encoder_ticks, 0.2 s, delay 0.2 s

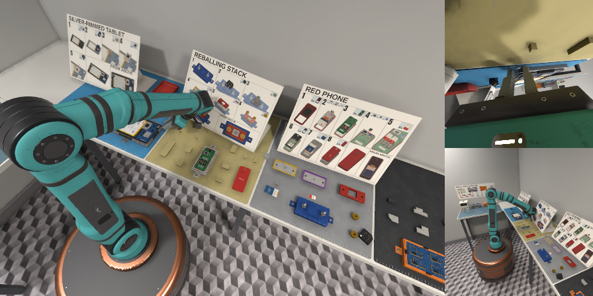R joints 2 1 122 37 90 -138, 508 120 16, -42 61 -67, -82 -57 0, 19. Camera 108 -433 780, 49 29 -82, 58 -81 6
2067,2060,3439,2464,3069,482,19

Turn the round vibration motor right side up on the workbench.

2067,2060,3439,2464,3069,482,8
